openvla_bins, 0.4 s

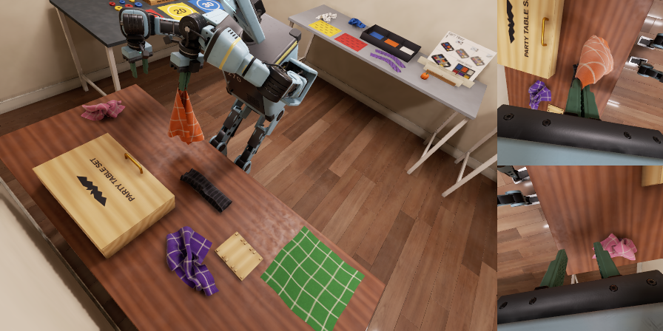R -476 -409 1172, -19 62 76, -64 52 -58, 44. L -235 -284 959, -31 70 64, 59 -39 71, 2. Base. Camera 1005, 19 -62 -76

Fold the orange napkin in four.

128 128 128 128 128 128 101 135 109 102 120 120 132 0 128 128 128
